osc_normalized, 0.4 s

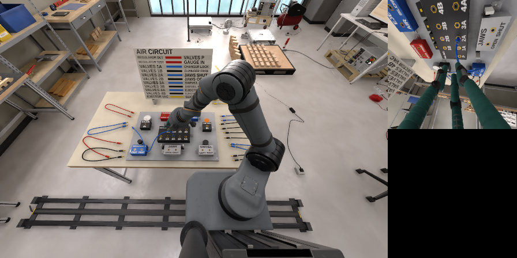R 450 324 157, 24 51 -83, -73 -46 -50, 24. Base. Head 0 57. Camera 10 169 816, 54 0 -84, 0 -100 0

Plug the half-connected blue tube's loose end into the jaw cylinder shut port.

[0.064, 0.186, -0.018, 0.172, 0.193, -0.353, 0.62, 0.000, 0.000, 0.000, 0.000, 0.000]
